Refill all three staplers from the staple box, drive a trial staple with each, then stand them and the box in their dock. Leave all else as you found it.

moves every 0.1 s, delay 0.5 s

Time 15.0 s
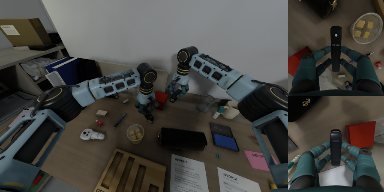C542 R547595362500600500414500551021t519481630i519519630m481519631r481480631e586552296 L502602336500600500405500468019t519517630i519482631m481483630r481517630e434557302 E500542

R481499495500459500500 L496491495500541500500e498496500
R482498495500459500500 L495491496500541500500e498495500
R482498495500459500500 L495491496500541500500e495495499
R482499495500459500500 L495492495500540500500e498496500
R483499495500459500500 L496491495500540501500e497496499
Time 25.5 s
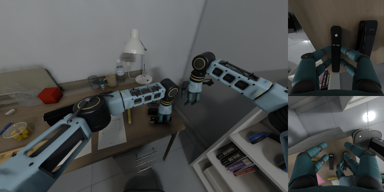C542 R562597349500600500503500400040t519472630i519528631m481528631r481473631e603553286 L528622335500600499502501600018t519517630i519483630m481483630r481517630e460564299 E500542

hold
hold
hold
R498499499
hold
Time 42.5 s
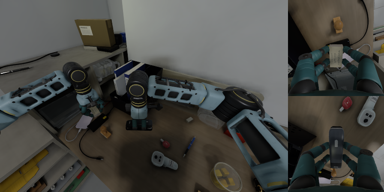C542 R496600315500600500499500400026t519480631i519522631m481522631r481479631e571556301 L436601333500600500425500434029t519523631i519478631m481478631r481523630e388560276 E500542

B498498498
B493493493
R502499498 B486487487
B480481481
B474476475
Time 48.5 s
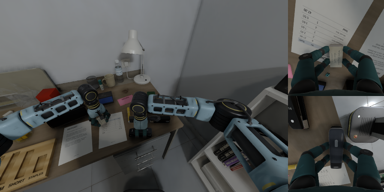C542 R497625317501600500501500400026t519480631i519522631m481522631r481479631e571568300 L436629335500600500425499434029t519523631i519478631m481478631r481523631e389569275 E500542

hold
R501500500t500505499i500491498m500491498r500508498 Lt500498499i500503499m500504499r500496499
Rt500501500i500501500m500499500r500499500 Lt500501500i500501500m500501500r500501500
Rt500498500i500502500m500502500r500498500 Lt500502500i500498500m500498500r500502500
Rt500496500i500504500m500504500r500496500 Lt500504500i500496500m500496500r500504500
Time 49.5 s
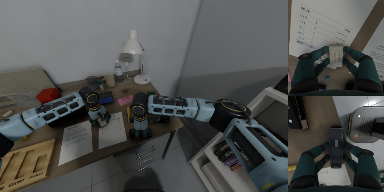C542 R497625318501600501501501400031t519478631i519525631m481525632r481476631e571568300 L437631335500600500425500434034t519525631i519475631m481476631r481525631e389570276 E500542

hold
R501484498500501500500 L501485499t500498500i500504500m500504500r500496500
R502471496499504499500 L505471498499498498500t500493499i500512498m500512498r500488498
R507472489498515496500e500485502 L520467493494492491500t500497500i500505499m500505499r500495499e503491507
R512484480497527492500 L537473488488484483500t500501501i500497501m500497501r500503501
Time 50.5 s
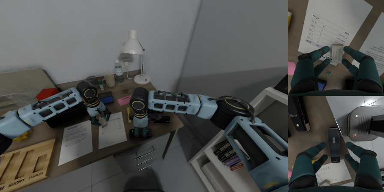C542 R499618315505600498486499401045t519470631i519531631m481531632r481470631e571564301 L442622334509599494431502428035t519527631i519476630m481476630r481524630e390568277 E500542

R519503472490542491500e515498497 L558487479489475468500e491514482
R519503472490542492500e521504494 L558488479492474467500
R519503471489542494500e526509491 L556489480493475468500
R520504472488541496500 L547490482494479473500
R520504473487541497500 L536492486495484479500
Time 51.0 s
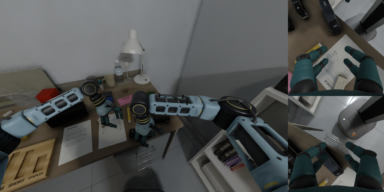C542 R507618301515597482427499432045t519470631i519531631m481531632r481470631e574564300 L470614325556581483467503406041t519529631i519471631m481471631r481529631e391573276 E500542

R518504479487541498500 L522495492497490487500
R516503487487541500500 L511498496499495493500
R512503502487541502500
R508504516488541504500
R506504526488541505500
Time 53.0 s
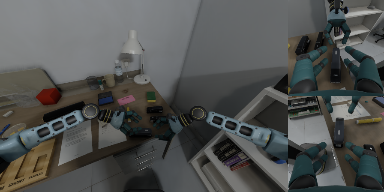C542 R519624317421561498498501600045t519470631i519531631m481531632r481470631e617575266 L492609318587549501501500400041t519529631i519471631m481471631r481529631e387580267 E500542

hold
R499500499 L499500499
R498500499
hold
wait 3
Rt500506502i500496502m500497502r500502503
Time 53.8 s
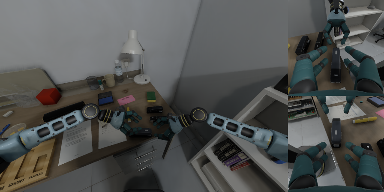C542 R519624317421561499499501600045t519470631i519531631m481531632r481470631e617575266 L492609318587549501501500400041t519529631i519471631m481471631r481529631e387580267 E500542

Rt500527503i500496506m500491506r500508507
Rt500546497i500486508m500486507r500514508
Rt500556485i500484506m500483506r500518506
Rt500541483i500485503
Ri500491500r500508500
Rt500512491i500488500m500497500
Rt498508493i500484498m500499498r500501498
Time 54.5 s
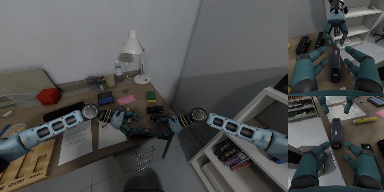C542 R519624317421561499499501600015t519495634i519526637m481524637r481475637e617575266 L492609318587549501501500400041t519529631i519471631m481471631r481529631e387580267 E500542

Rt493499498i500481490m500499490r500501491
Rt487488501i500483476m500500476r500500477
Rt486484501i500488467m500501471r500498469
Rt492487501m500503477
Rt495491501i500498486
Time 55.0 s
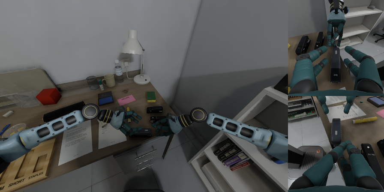C542 R519624317421561499499501600000t518519629i519530641m481512640r481489639e617575266 L492609318587549501501500400041t519529631i519471631m481471631r481529631e387580267 E500542

Ri500502496m500503495
Rt498498501i500500497m500502497r500499497
R499500499i500499497m500501496 L501500499
R494507499501501500500t499501500i500498496m500500497 L511504499
R489515498e495504506 L523508499
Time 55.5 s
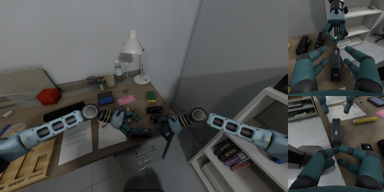C542 R519624317421561499499501600000t503500631i519514610m481512609r481488608e617575266 L492609318587549501501500400041t519529631i519471631m481471631r481529631e387580267 E500542

R487517498501501500500t499501500 L533512499500501500500
R487513498 L536515499
R491510499500501499500 L530517499
R495507499 L521519498
R498504499 L512520498
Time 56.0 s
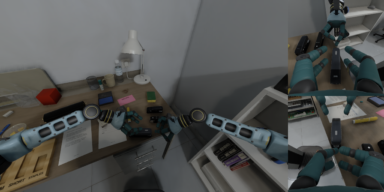C542 R517626317421561500500500600000t502500632i519513606m481513606r481488606e616576267 L496611318587548501501500400041t519529631i519471631m481471631r481529631e389581269 E500542

L506519499
L503512499
hold
hold
L500500499
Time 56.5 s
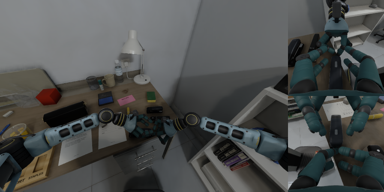C542 R514631317421562500500500600000t501500632i519513606m481513606r481488606e614578269 L507619317587549500500500400041t519529631i519471631m481471631r481529631e396587274 E500542

hold
hold
R500501499
R500502499
R500503499
R499503499
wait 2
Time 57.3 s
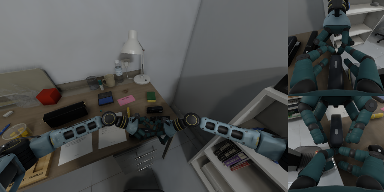C542 R514631317421562500501500600000t501501632i519513606m481513606r481488606e614578269 L508622317587549500500500400041t519529631i519471631m481471631r481529631e397589274 E500542

Rt500498501 Lm500505501r500495501
hold
Lm500505501r500495501
Rt499497501 Lm500506500r500494500
Lm500507500r500493500
Lm500507500r500493500
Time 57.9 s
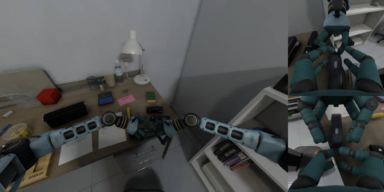C542 R514632317421562500501500600000t502502632i519513606m481513606r481488606e614578269 L508622318587549500500500400041t519529631i519471631m481473631r481527631e397589274 E500542

Lm500507500r500493500
Rt499497501 Lm500508499r500492499
hold
Rt499496501 Lm500508498
R499503499500500500500
hold
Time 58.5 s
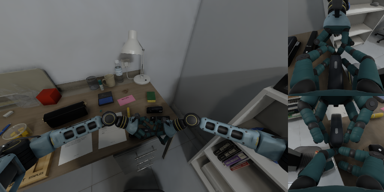C542 R514632317421562501501500600000t501501632i519513606m481513606r481488606e614578269 L508622318587549500500500400041t519529631i519471631m481479633r481521633e397589274 E500542

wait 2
Rt499496502 L500498499
L499495500
L499490500
R498503499t499494501 L498486500
Rt499495501 L496483499
Rt499494501 L494482499
Rt499495501 L493481499500501501500e494488503
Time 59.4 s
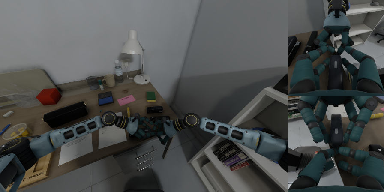C542 R514632317421561501501500600000t501501632i519513606m481513606r481488606e614578269 L508622318587549500500500400041t519529631i519471631m481479633r481521633e397589274 E500542

R499501499 L493482500500501503500
R500494499 L492484500500500503500
R501486499 L493487500500500503500
R498482499t499499500 L494491499
R494484499t500503499
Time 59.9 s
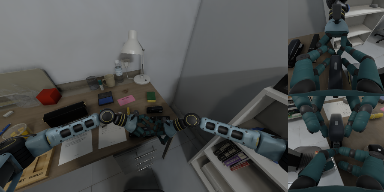C542 R514632317421561501501500600000t501501632i519513606m481513606r481488606e614578269 L507615318587549500500500400041t519529631i519471631m481479633r481521633e395585275 E500542

R489491499
R486498499t500503499 L499499499
R489506499
R493510499
R498509499
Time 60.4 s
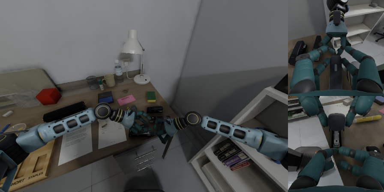C542 R513627317421562501501500600000t501498633i519513606m481513606r481488606e614576269 L504609318585552500500500400041t519529631i519471631m481479633r481521633e393581275 E500542

hold
hold
hold
hold
Rt499499500 L497495499500500501500
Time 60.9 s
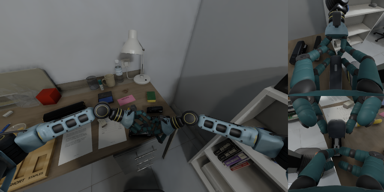C542 R509628317421562500501500600000t501501632i519513606m481513606r481488606e612578271 L504609317585552499499500400041t519529631i519471631m481479633r481521633e393581275 E500542

L493490499500499503500
L487484499500499504500
L482480499500500506500
L474479499500500507500
L468480499500500507500
L463484499500500508500
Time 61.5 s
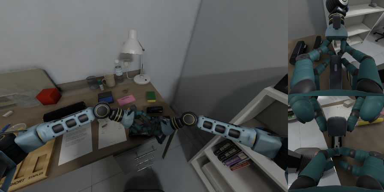C542 R509629317421561500500500600000t501501632i519513605m481513606r481488606e612578271 L503608318585553500499500400041t519529631i519471631m481479633r481521633e393580275 E500542

Rt499498500 L459489499500500508500
L457496499500500508500
L457503499500501508500
L459511499500501509500
L461517500499500509500
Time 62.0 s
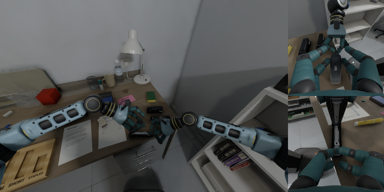C542 R509629317421561500500500600000t501501632i519513605m481513606r481488606e612578271 L493601317580560500500500400041t519529631i519471631m481479633r481521633e387573271 E500542

L465523500499500509500
L469527499500500508500
L475531499500500508500
L481533499500500508500
L487531499500500507500
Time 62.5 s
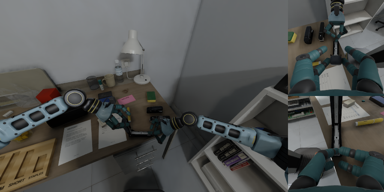C542 R510629317421562501501500600000t501501632i519513605m481513606r481488606e612578271 L475601318572569500500501400041t519529631i519471631m481479633r481521633e381568263 E500542

Rt499498501 L492528499500500506500e501502501
L496523499500500505500
L498518499500500504500
L500511499
hold
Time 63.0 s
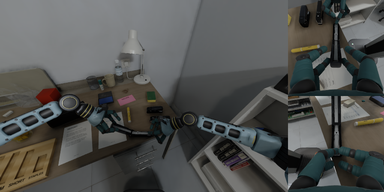C542 R510629317421562501501500600000t501500632i519513605m481513606r481488606e612578271 L462615318563578500500500400041t519529631i519471631m481479633r481521633e379568259 E500542

hold
hold
hold
Lm500506499r500494499
Lm500502500r500498500
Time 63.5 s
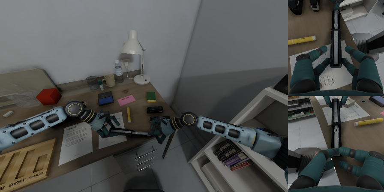C542 R510629317421561501501500600000t501501632i519513605m481513606r481488606e612578271 L460623318559581500500500400041t519529631i519471631m481479633r481521633e379569259 E500542

Lt500501500i500499500m500499500r500501500
Lt500504500i500496500m500497500r500503500
Rt499498500 Lt500505500i500495500m500495499r500505499
Lt500501500i500499500
Lt500498500i500502500m500491499r500509499
Lm500494499r500506499
Lm500497499r500503499
Lm500500499r500500499
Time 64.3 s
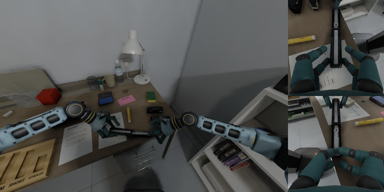C542 R510629317421562501501500600000t501500632i519513606m481513606r481488606e612579271 L461623318559581500500500400047t519532631i519469631m481476633r481524633e379569259 E500542

Lm500501499
hold
hold
R504492498 L501486500t500497499i500503499m500504499r500496499
R510484498 L505473501500500499500t500491498i500513497m500513497r500486497
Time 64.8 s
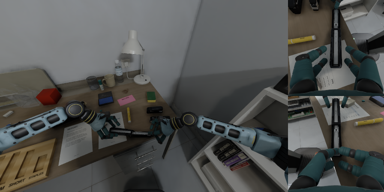C542 R510629317421562501501500600000t501500632i519513605m481513606r481488606e612579271 L461623318559581500500500400044t519530631i519470631m481470631r481530631e379569259 E500542

R523480500 L521471507501500496500t500497500i500504500m500504500r500495499
R535480504 L539478513501500492500t500491498i500514497m500514497r500486496
R546486515t500501500 L555487519500500489500t500502501i500496501m500496501r500504501
R552491527500499501500 L563493522500499487500
R556495537 L566496523500499486500i500493502e533521538
R557497540500499500500e499496504 L567497523501499486500e536520536
R555498540500499500500 L567496523501499486500e540519534
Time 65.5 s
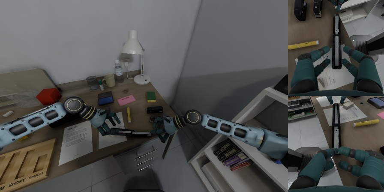C542 R516623318421562501501500600000t501499633i519513605m481513606r481488606e616575268 L467615320562579500500500400029t519523630i519479630m481479630r481521629e381570263 E500542

R551500537 L567496523501499486500e544520531
R536508527 L566497522501499486500e547520528
R520516515 L563498521501499486500e548518524
R508515506 L553498518501499489500
L540498513501499491500
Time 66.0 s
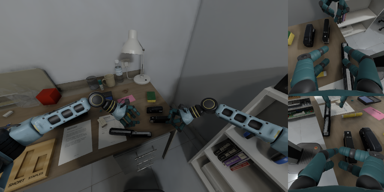C542 R540621332421561500499500600000t501500633i519513605m481513605r481488606e618572266 L495612330576565500500500400036t519526631i519474631m481474631r481525631e396579279 E500542

L523499507
hold
hold
hold
hold
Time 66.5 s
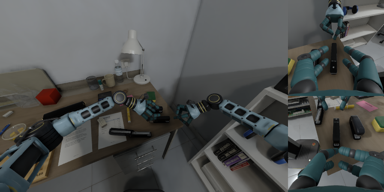C542 R549625339421561499499500600000t501500633i519513605m481513606r481488606e615574268 L520611339586551500500500400036t519526631i519474631m481474631r481526631e414585289 E500542

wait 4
L499499499
hold
hold
R493505499 L509504499
R487511499500499499500 L520508499
R484513499 L529513500
R484511499 L532516500
R487508499 L526518499
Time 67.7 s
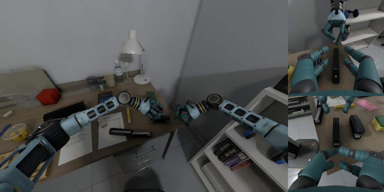C542 R549625340421561499499500600000t501500633i519513605m481513606r481488606e615574268 L523610340587549501501500400036t519526631i519474631m481474631r481526631e416586289 E500542

R490507499 L517518498500499499500
R493506499 L509518498
R496505499 L505517499
L502512499
L501506500500500500500
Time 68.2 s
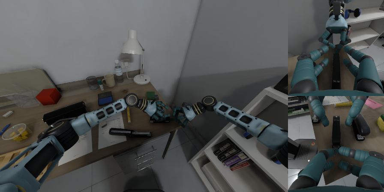C542 R543630340421562499498500600000t501500633i519513605m481513606r481488606e613577271 L535617340587549501501500400036t519526631i519474631m481474631r481526631e426589291 E500542

Rt500499500
hold
hold
hold
hold
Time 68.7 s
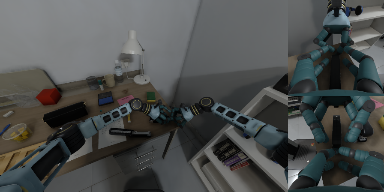C542 R543631340421562499498500600000t501501632i519513605m481513606r481488606e612578272 L537623340588548501501500400036t519526631i519474631m481474631r481526631e429592291 E500542

Lm500504501r500496501
hold
Rt499500500 Lm500504501r500496501
Lm500505501r500495501
Lm500505501r500494501
Rt499499500 Lm500506500r500494500
Lm500507499r500492499
Lm500507499r500491498
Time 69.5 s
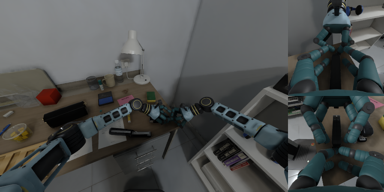C542 R543631340421562499498500600000t502500632i519513605m481513606r481488606e612578272 L537623340588548501501500400036t519526631i519474631m481477632r481522632e429592291 E500542

Lm500507499
hold
Lm500508499
hold
Lm500507498
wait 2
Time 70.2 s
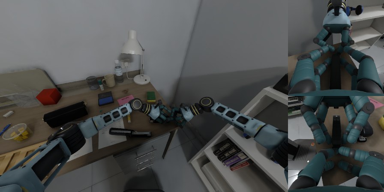C542 R543631340421562499498500600000t501500632i519513605m481513606r481488606e612578272 L537623340588548501501500400036t519526631i519474631m481482633r481517633e429592291 E500542

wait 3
L499498500
L499495500
L499491500
L498487500
L496483500
L495481500500500501500
L494482500500500502500e493487506
R498502499 L493482500500500503500
R499495499 L492484500500500503500
R500486499 L493486500
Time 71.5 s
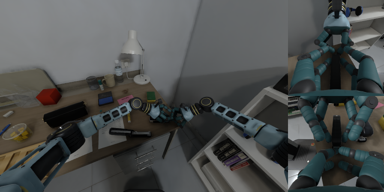C542 R543631340421562499498500600000t501500632i519513605m481513606r481488606e612578272 L536620340588548501502500400036t519526631i519474631m481482633r481517633e428590292 E500542

R497482499 L495491499
R493483498 L496494498500500501500
R488490498
R486498499
R489506499t500501500
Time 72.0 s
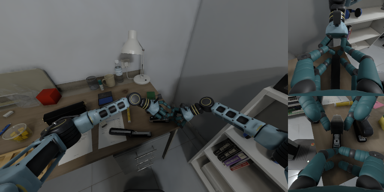C542 R543631340421562499498500600000t501500632i519513605m481513606r481488606e613577271 L534612340586551501502500400036t519526631i519474631m481482633r481517633e425585293 E500542

R494510499
R497508499
Rt500498500
hold
R499501499
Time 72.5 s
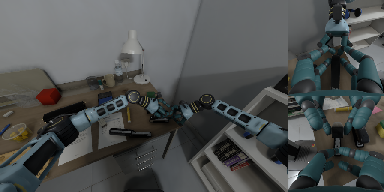C542 R539626339421562499498500600000t501500633i519513605m481513606r481488606e612576272 L533610340585552501502500400036t519526631i519474631m481482633r481517633e424584293 E500542

Rt500497501
hold
Rt499498501
hold
Rt499497501 L499499498
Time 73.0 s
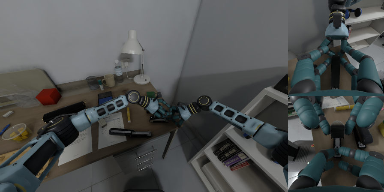C542 R538629340421562499498500600000t502502631i519513605m481513606r481488606e612577272 L533610340585552501502500400036t519526631i519474631m481482633r481517633e424584294 E500542

hold
Rt499496501
hold
Rt499496501
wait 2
Rt499496501 L496494499500500501500
L492489499500501502500
L487483499500501504500
L481479498500500505500
Rt499495502 L475478498500500506500
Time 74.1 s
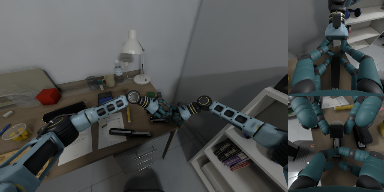C542 R538629340421562499498500600000t501501632i519513605m481513606r481488606e612577272 L533610340585552501502500400036t519526631i519474631m481482633r481517633e424584293 E500542

L469478499500500507500
L463482499500500508500
L460487499500500508500
L457494499500500508500e475486493
Rt499496501 L457500499500501508500
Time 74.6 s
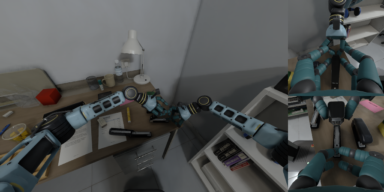C542 R538629340421562499498500600000t501501632i519513605m481513606r481488606e612577272 L527604339582557501501500400036t519526631i519474631m481482633r481517633e420580294 E500542

L458508499500501509500
L459514499499501509500
L463521499499500509500
L468526499500500508500
Rt500496501 L474530498500500508500
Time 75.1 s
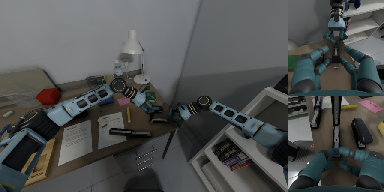C542 R538628340421562499498500600000t501500633i519513605m481513606r481488606e612577272 L510599340575566502502500400036t519526631i519474631m481482633r481517633e409573292 E500542

L479531498500500508500
L485530499500500507500
Rt500497500 L490527499500500506500
L494523499500500505500
L497518499
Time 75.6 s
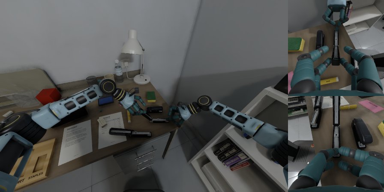C542 R538628340421562499498500600000t501499633i519513605m481513606r481488606e612577272 L494610339565576501501500400036t519526631i519474631m481482633r481517633e402573287 E500542

Rt499498500 L499510499500500502500
hold
hold
hold
Rt499498501 Lm500504499r500496499
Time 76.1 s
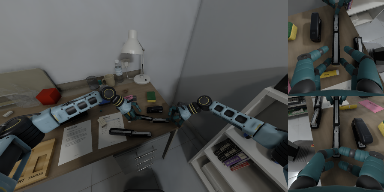C542 R538628340421562499498500600000t502499632i519513605m481513606r481488606e612577272 L490620339560580501501500400036t519526631i519474631m481482633r481517633e402576286 E500542

Lm500501500r500501500
Rt499499501 Lt500502500i500498500m500498500r500502500
Lm500497500r500503500
Rt499498501 L500500499t500498500i500502500
hold
Li500502500m500493498r500508499
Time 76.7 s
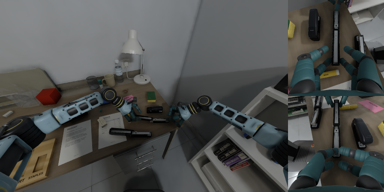C542 R538628340421562499498500600000t501500632i519513605m481513606r481488606e612577272 L490621339559581501501500400036t519526631i519474631m481481633r481517633e402576286 E500542

Rt499498500 Lm500495498r500507498
Lm500497498r500504498
Lm500500499r500501499
Rt499499500
hold
hold
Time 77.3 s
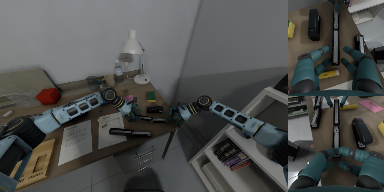C542 R538628340421562499498500600000t501500633i519513605m481513606r481488606e612577272 L490621339559581501501500400034t519525631i519475631m481475632r481524632e402576286 E500542

hold
hold
L501500500
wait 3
R502493499 L499487499t500503500i500497500m500497500r500503500
R507486499 L501476500500500499500e499489503
R516482500 L510472508501499494500t500503500
R522482503t499500500 L522477516501499489500
R519488515500499500500t500501500 L534484526501498483500
